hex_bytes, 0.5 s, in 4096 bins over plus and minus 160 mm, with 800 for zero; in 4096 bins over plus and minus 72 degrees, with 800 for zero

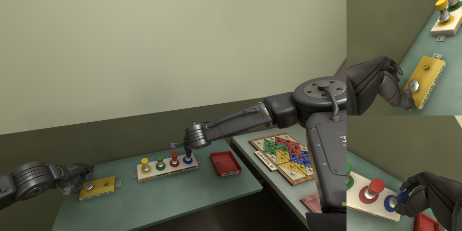R 65 474 409, 1 100 -3, -1 3 100, 31, tips 12 18 104, 21 62 106, 4 61 105, -8 35 48, -19 35 43. L -330 504 287, 0 100 0, -14 0 -99, 23, tips 13 -14 90, 14 -64 92, 5 -37 62, -8 -34 55, -18 -33 50. Base. Camera 1321, 0 56 83, 100 0 0

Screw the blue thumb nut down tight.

7F38058058037F32579B48008008007F37F17F380D7F98008017F783F8037F28298047FE7FF800800800B45800800800800800800800800800800800800800800800800800800
